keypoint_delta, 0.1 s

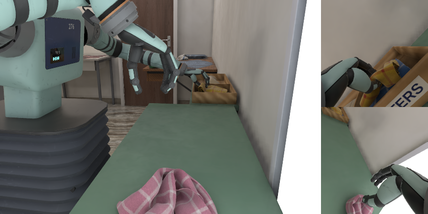R -18 94 440, 0 100 0, 96 0 27, 36, tips 13 15 105, 18 64 106, 4 63 105. L 203 245 1130, 48 87 -8, -86 49 15, 1, tips 12 -37 102, 18 -50 104, 3 -51 105. Base. Camera 297, 0 29 96, 100 1 0

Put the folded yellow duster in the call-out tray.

R500500500496500498504500501t500500500i500500500m500499500 L501498500503497500495502501t502490496i499508497m500504499 B500500500
